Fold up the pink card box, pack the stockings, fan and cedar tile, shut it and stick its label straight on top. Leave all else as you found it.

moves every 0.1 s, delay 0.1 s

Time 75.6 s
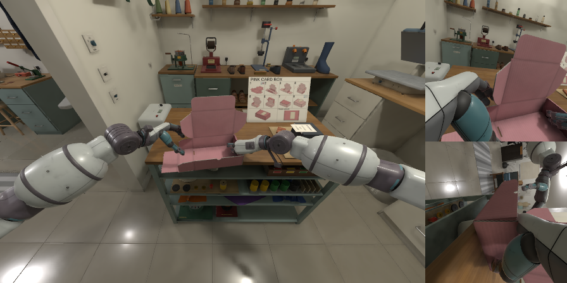C540 R531628392484564575402494484003t519550650i530573655m506575652e646576281 L465606376569572511507509401100t521502653i530380654m506383655e352595261 E500540

L523497483500504500500t501501500i500499501m500498500
L516501490500504500500t500503500i501498501m500496500
L504503496500503500500i502502501
L481506500501501500500t500505500i502500501m500495500
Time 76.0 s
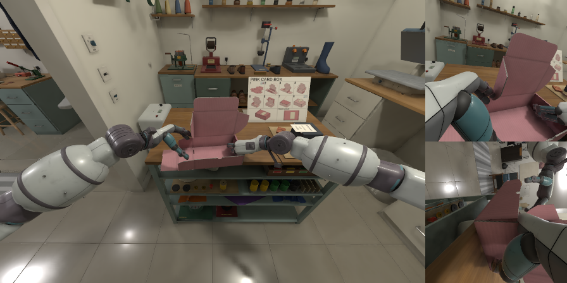C540 R531628392483563576402494483003t519550651i530573655m506575652e646577281 L470605370569572509503509401110t521506653i529373654m506378655e352596261 E500540

L463509501501497500500t500502500i502502501m500498500
L460513503499495501500t500504499i502499500m500496500e480483476
L471516505498495501500t500502500i501500500e488488485
L482518507497496502500t500505499i499496499m500494500
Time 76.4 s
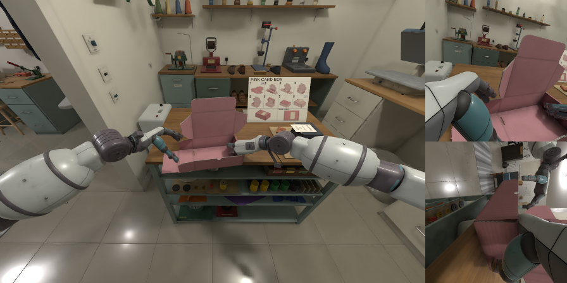C540 R531628392484563576401495484003t519550650i530573655m506575652e646577281 L456609371568572513508510401117t521511653i531373654m506374655e346590253 E500540

L487520507497496502500t501500500i499500500m500499500
L489519507497496502500t500502500i499498500m500497500
L491519507497496502500t500501500m500499500
L496519508497497501500t500505498i500496498m500495498
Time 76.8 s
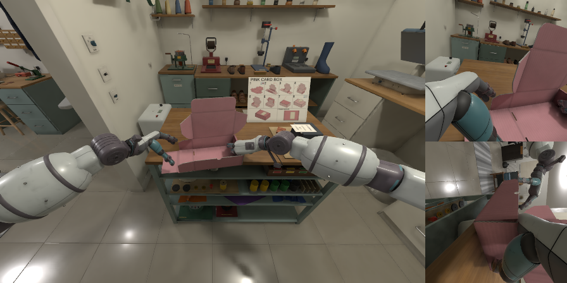C540 R531628392484563576401495484003t519550650i530573655m506575652e646577281 L451616372566574514514506401119t521513652i530371654m506370655e345591251 E500540

L501519509496499500500t500502499i500501500m500501500
L504519510496500500500t500502499i500497498m500498499
L505519510496501500500t500499501i500498500m500503501
L510518509497501500500t500501500i500494498m500499500
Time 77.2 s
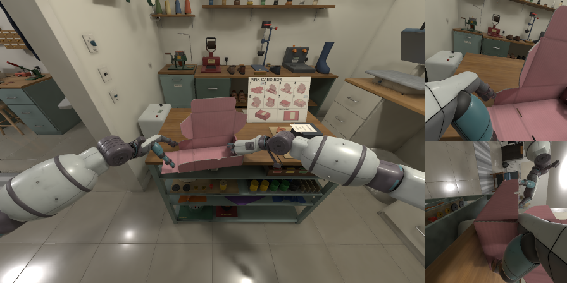C540 R531628392484563576401495484003t519550650i530573655m506575652e646577281 L451622375566575511515501401119t521515651i530374655m506369654e347593253 E500540

L514516508497500500500t500498501i501499500m500503501
L518511506497500501500t501500500i501497499m500499500
L519509503t500501500m500498499
L517507501t500505497i503501499m500494497
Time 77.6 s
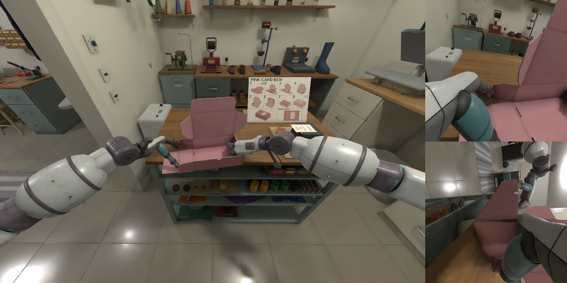C540 R531628392485563576401495484003t519550650i530573655m506575652e646577281 L455626378565575510516499401119t522514652i527362650m506370654e351598256 E500540

L513506500497503501500t500502499i504508503m500499499
L510504500497503502500t500502498i505511503m500497498
L508502500t500499501i505519508m500501501
L508502500498503502500t500501498i506518506m500498499
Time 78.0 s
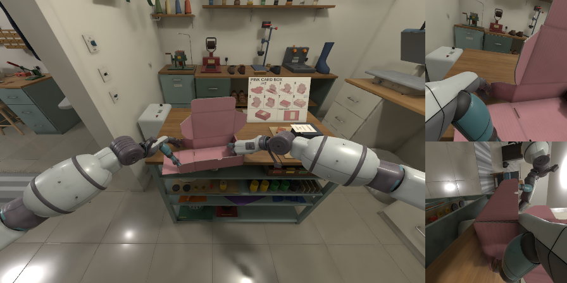C540 R531628392484563576401495484003t518550650i530573655m506575652e646577281 L457626378564576511518499402119t521518650i527355645m506366652e353600258 E500540

L507501500t500498501i505512505m500500501
L508501500498504502500t500496501i504508503
L508501500498504502500t500488504i503512505m500504501
L508500500t500478505i503519507m500508501
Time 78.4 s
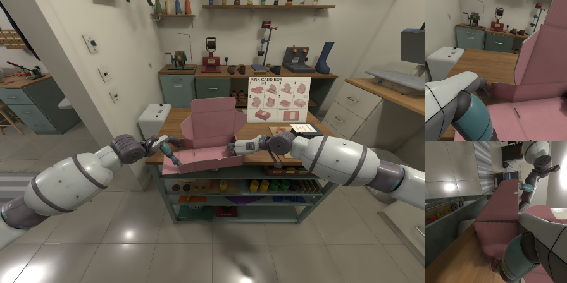C540 R531628392484563576401495484003t518550650i530573655m506575652e646577281 L457625378562578510519498402119t522513652i526356645m506367653e354599260 E500540

L508501500499503502500t500475504i503523508m500509501
L509501500499503502500t500474503i504526509m500509501
L511501500499503502500t500482501i505524508
L514502500499504502500t500491500
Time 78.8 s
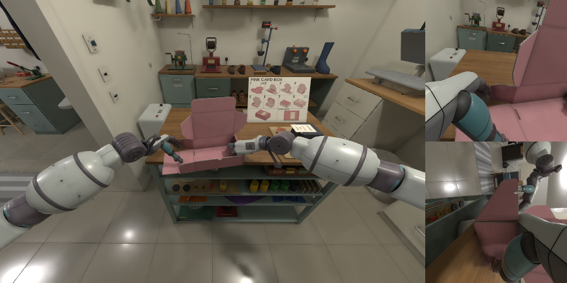C540 R531628392484563576401495484003t518550651i530573655m506575652e646577281 L457625378560579511521498402094t522485656i523363649m505377654e355600260 E500540

L517503500499504503500t500496500
L513502504499502504500t501487497i501519504m500513500e506500512
L513502503500500503500t501487497i500516503m500513500e507501512
Re501504497 L515503504500500502500t501490497i500513501m500511500e509505511
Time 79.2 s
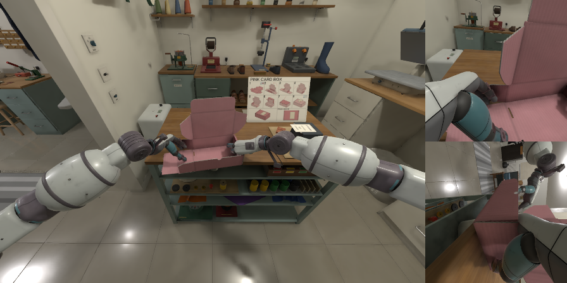C540 R531628392484563576401495484003t518550650i530573655m506575652e645577281 L462625378557582510519498402062t522472655i529391657m506386654e357601264 E500540

L518503504500501501500t499519499i501501497m500508500
L522503505t499525500i501495497m500502500
L523505505t499515500i501499498m500504500
L523505505501500500500t500507499i500498499m501500500
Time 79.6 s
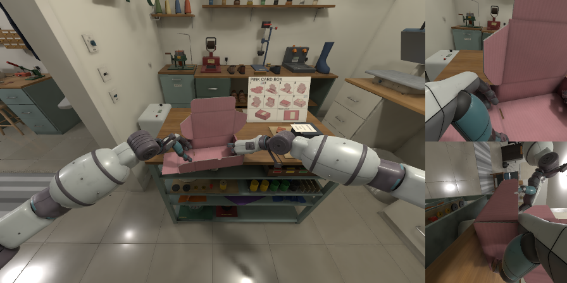C540 R531628392484563576401495484003t518550650i530573655m506575652e646576281 L470625378556582510518499402071t522486654i530395655m505395654e361603268 E500540

L522504504502499500500i500499500
L522504503t500503500i500497500m500497500
L522504504501500501500t500501500i500499500m500499500
L523504504501500501500t500501500i500499500m500498500e515507511
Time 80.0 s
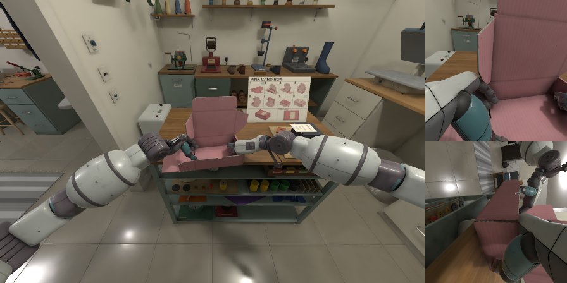C540 R531628392484563576401495484003t518550651i530573655m506575652e646576281 L478626379556582512520501402075t522490653i529394654m506395654e367608272 E500540

L523504504501501501500i501499500m501498500
R499517502 L517505503
L507503504
Li500501500
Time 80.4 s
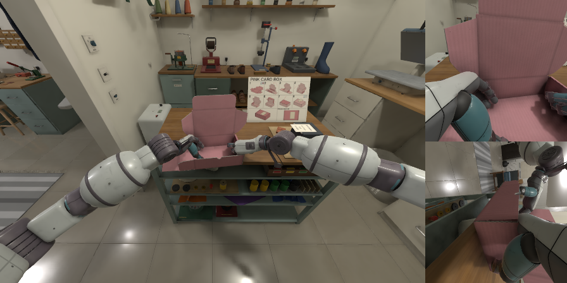C540 R531628392485563576401495485003t519550651i530572655m506574652e646576281 L485627380555582514520503402076t522490653i530393654m506394654e373611275 E500540

hold
Lm500499501
hold
L499502503t500501500i500499500m500498500
L490501501t500502500i500498500m500497500
L478500499498501500500t500501500i500499500m500498500
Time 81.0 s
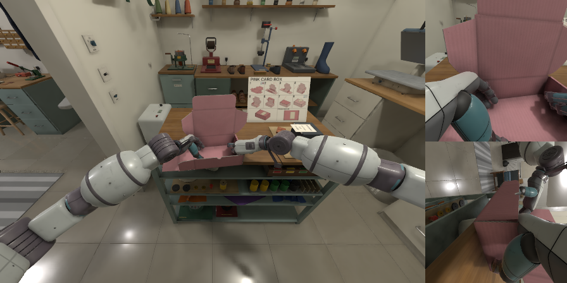C540 R531628392485563576401495485003t519550651i530572655m506574652e646576281 L485626380555582513520503402077t522491653i530393654m506393655e372611275 E500540

L470499498498501499500t500504500i500496500m500496500
L469499498498501498500t500507500i500493500m500494499
L471500498498501498500t500507500i500493500e476484483
L471500499498500497500t500501500i499500500m500501500e477484483
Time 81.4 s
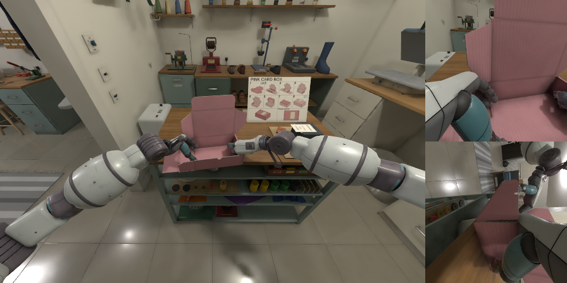C540 R531628392485563576401495485003t518550651i530572655m506575652e646576281 L474625378556582511518501402089t521496653i530387655m506387654e363605269 E500540

L470499499499500496500t500501500i500499500m500499500e477485481
L470500498499500496500t500505500i500496500m500496500e478486479
L470499499500500496500t500508500i500491500m500491500e479485479
L471500499500500495500t500501500i500499500m500499500e479484478
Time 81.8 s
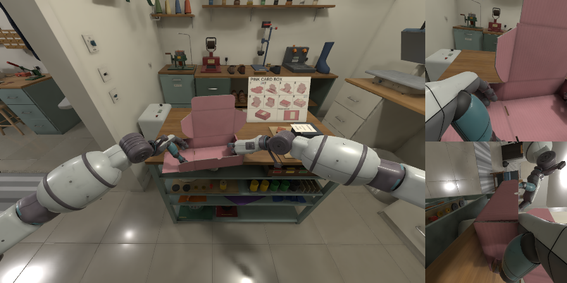C540 R531628392485563576401495485003t518550651i530572655m506575652e646576281 L461624376560579511518499402097t521501653i530383655m506384654e354599261 E500540

L476503498500501495500t500501500i500499500m500499500
L482505499500501496500t500503500i500497500m500497500
L492506501t500508500i500493500m500492500
L499506502500501499500t500509499i500492499m500490500
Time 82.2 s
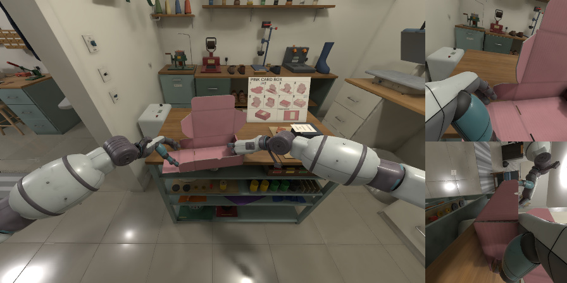C540 R531628392485563576401495485003t518550651i530572655m506575652e646576281 L453624375565575511518499402103t521504653i530380655m506381654e349595255 E500540

L504507502t500509497i500491497m500490498
L504507502499501500500t500510496i500490496m500490497
L505507502t500512494i500489494m500489495
L504506503500501500500t500512493i500489493m500489493
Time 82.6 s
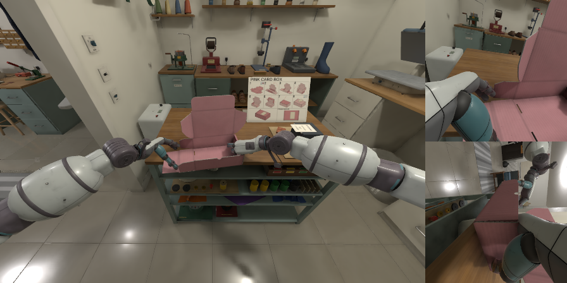C540 R531628392485563576401495485003t518550651i530572655m506575652e646576281 L453626375566575510516499401119t521516651i530368652m506367653e349596254 E500540

L503505502t501511493i500489493m500489493
Lt498510493i500489492m500489492
Lt500511492i500489491m500489491
L500502503t500510491i500488489m500490490
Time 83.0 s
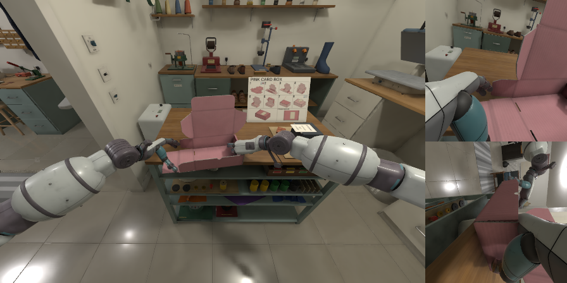C540 R531628392485563576401495485003t518550651i530572655m506575652e646576281 L454627375566575509515499401119t522530642i530354643m505353644e350597255 E500540

Lt501507493i500491492m500492492
Lt500504496
Lt500502497
hold
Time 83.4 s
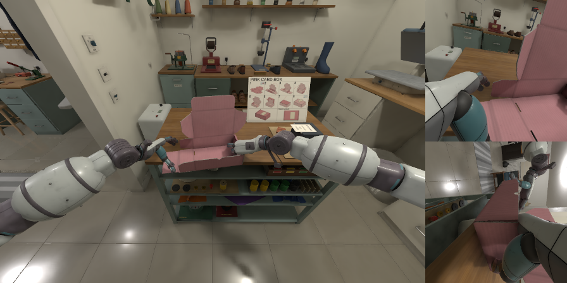C540 R531628392485563576401495485003t518550651i530572655m506575652e646576281 L454627375566575509515499401119t521542632i530342632m505342633e350597255 E500540

L500503503
hold
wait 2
L508503500500499500500
L515503499500498500500
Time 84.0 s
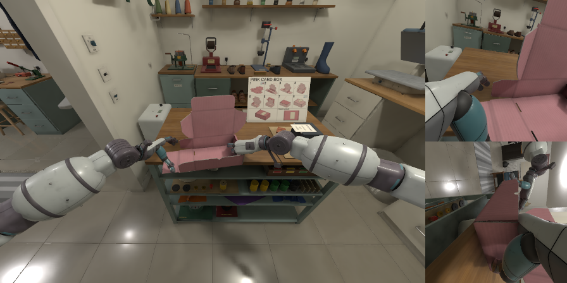C540 R531628392485563576401495485003t518550651i530572655m506575652e646576281 L454627375566575509515499401119t521542632i530342632m505342633e350597255 E500540

L519503498
L518502500500499500500t500498502i500502502m500501502
L518504501t500499500i502501501m501500500
L516504504t501495504i500503502m500502501
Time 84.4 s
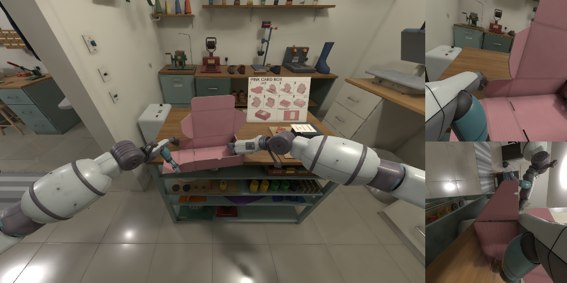C540 R531628392485563576401495484003t518550651i530572655m506575652e646576281 L461627374566575511518499402119t518542631i530342633m505342634e353601257 E500540

L512504504499499500500t504495504m500501500
L506502504t504495504
L501500503t504494504i500503501m500502501
L501500502500498500500t504494504i500503501
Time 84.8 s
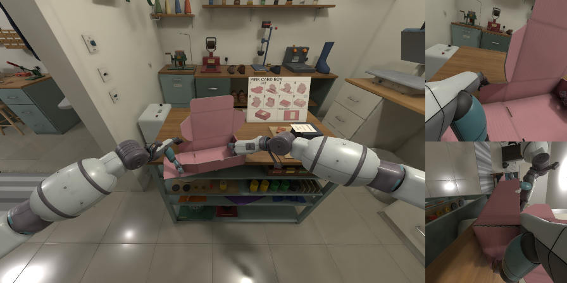C540 R531629392484562577402495483003t517550651i530572654m506575652e646576281 L463627374566574510517498401119t518540633i529344634m506343634e355602258 E500540

L501501502t503495504i500503502m500502501
Lt503496503
R501502502500500500500 L501502502500500500500t503496503i500502502m500502501
Lt503495504i500503502m500502502
